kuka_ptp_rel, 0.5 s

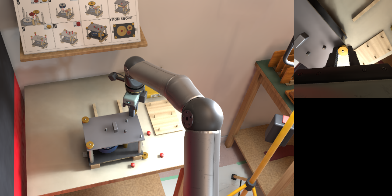R joints 38 39 31 82 -21 65 -40, 600 -177 154, 0 0 -100, 59 -80 0, 24. Torso joints 532. Base. Camera -40 268 1100, 52 -41 -74, -56 -82 6

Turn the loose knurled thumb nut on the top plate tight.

PTP_REL {A1 -9.52, A2 -2.38, A3 -15.04, A4 0.00, A5 10.17, A6 -1.70, A7 55.51}
GRIP(0.1)
